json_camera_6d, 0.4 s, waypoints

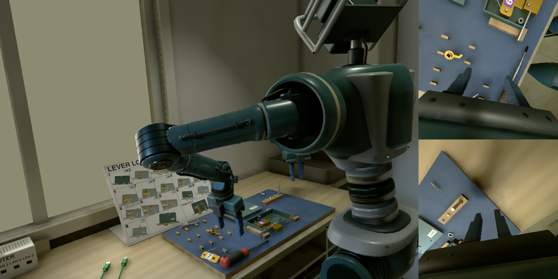R 379 165 1332, 7 98 19, 98 -10 15, 26. L 69 284 987, 20 91 36, 74 10 -66, 69. Base. Camera 550, -7 -98 -19
{"right": {"position": [0.379, 0.165, 1.332], "rotation": [-0.171, -0.171, 0.970, 0.983, -0.103, 0.155], "gripper": 0.026}, "left": {"position": [0.069, 0.284, 0.987], "rotation": [0.641, -0.401, 0.655, 0.741, 0.100, -0.664], "gripper": 0.069}, "base": [0.000, 0.000, 0.000]}

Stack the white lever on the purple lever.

{"right": {"position": [0.379, 0.165, 1.332], "rotation": [-0.171, -0.172, 0.970, 0.982, -0.104, 0.155], "gripper": 0.026}, "left": {"position": [0.002, 0.306, 0.926], "rotation": [0.545, -0.511, 0.665, 0.798, 0.073, -0.598], "gripper": 0.069}, "base": [0.000, 0.000, 0.000]}
